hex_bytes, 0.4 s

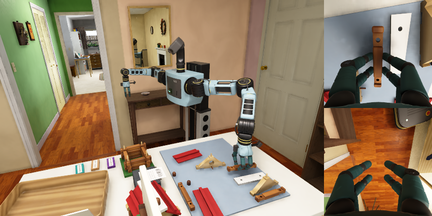R -360 513 1752, 0 100 0, 23 0 -97, 26, tips 18 -21 131, 19 21 131, -19 22 131, -19 -21 131. L 362 622 775, 0 100 0, 13 0 -99, 13, tips 19 14 130, 19 -15 131, -19 -15 130, -19 14 130. Base. Camera 674, -2 36 93, 100 5 0

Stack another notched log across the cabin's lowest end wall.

800800800800800800C388008008008008008008008008008008008003AF6B15547EE804780FFF800800800800800800800800800800800800800800800
